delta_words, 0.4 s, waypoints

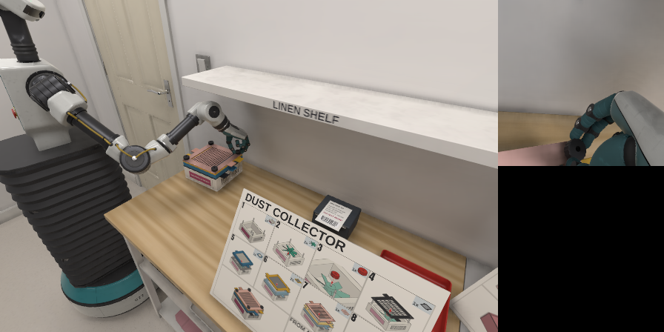R -55 532 924, -1 100 0, 95 0 32, 17, tips 14 32 123, 24 64 125, 6 64 125, -10 40 61, -21 40 55. Base. Camera 647, -1 55 83, 100 1 0

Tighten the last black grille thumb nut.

R up 1 away 3 cw 36 close 14t500500500i499500500m500500500r500500500l500500500 B500500500
